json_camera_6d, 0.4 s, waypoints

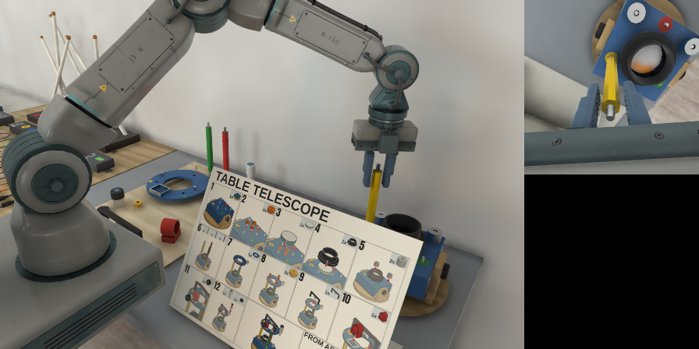R 229 11 807, -1 89 45, 100 2 0, 27. Base. Camera 619, 1 -89 -45
{"arm": {"position": [0.229, 0.011, 0.807], "rotation": [0.013, -0.454, 0.891, 1.000, 0.019, -0.005], "gripper": 0.027}, "base": [0.000, 0.000, 0.000]}

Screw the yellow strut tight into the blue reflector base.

{"arm": {"position": [0.229, 0.011, 0.806], "rotation": [-0.826, -0.267, 0.495, 0.563, -0.364, 0.742], "gripper": 0.027}, "base": [0.000, 0.000, 0.001]}
